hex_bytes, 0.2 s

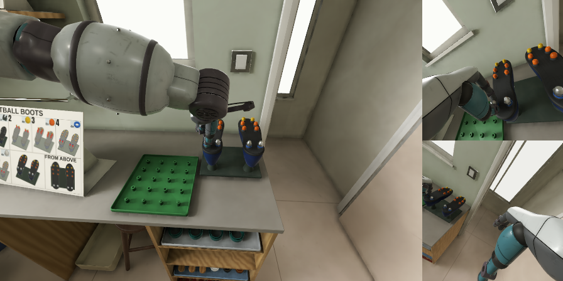R 449 44 202, 0 100 0, 5 0 100, 119, tips 21 -14 152, 30 130 154, 6 130 155. L -19 339 467, -2 100 7, 28 7 -96, 2, tips 24 -42 154, 28 -73 155, 9 -55 79. Base. Head 3 36. Camera 513, 0 59 81, 100 0 0

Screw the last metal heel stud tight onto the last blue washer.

800800800800800800000800800800800800800800800800800800800800800800FFF7ED9278827E3701882800800800800800800800800
